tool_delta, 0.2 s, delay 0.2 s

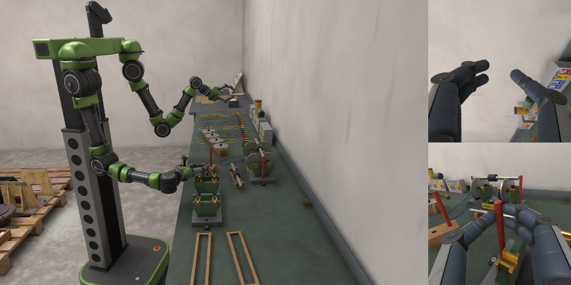R -56 605 1301, 86 2 51, 51 -2 -86, 7, tips 0 -13 145, 12 12 146, -12 11 147. L 102 340 1800, 98 2 18, -2 100 0, 30, tips 0 24 146, 12 -23 147, -12 -23 147. Base. Camera 1600, -1 35 94, 100 2 0

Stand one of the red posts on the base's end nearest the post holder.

R495500500500500500505t500497500i500503500m500503500 L500500500t500500500i500500500m500500500 B500500500
